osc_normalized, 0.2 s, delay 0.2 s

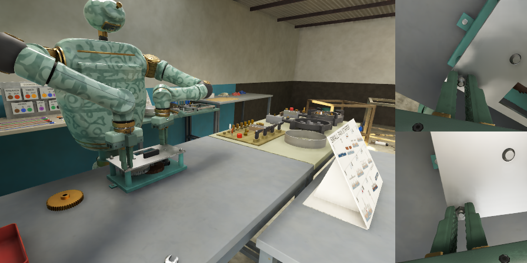R 420 -137 95, 0 0 -100, -4 100 0, 11. L 313 110 95, 0 0 -100, 31 -95 0, 11. Base. Camera 1049 -484 399, -64 72 -26, 74 67 1

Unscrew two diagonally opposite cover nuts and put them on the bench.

[0.000, 0.000, 0.000, 0.000, 0.000, 0.000, 0.49, -0.002, 0.001, 0.002, 0.003, 0.003, 0.007, 0.54, 0.000, 0.000, 0.000]
